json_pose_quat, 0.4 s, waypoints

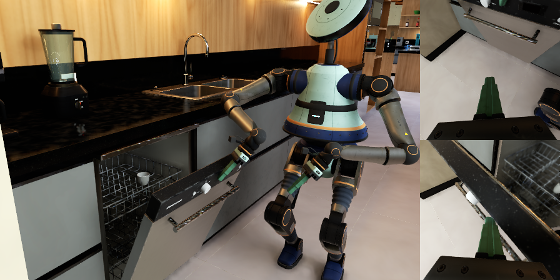R 561 -230 719, 49 -46 -74, -68 -73 0, 0. L 437 25 686, 43 -53 -73, -77 -64 0, 0. Camera 1644 483 1288, -78 -55 -30, -58 81 1
{"right": {"position": [0.561, -0.230, 0.719], "rotation": [0.131, 0.869, -0.340, 0.333], "gripper": 0.000}, "left": {"position": [0.437, 0.025, 0.686], "rotation": [0.157, 0.842, -0.397, 0.330], "gripper": 0.000}}

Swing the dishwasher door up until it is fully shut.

{"right": {"position": [0.562, -0.326, 0.759], "rotation": [0.142, 0.858, -0.368, 0.330], "gripper": 0.001}, "left": {"rotation": [0.156, 0.842, -0.397, 0.330]}}
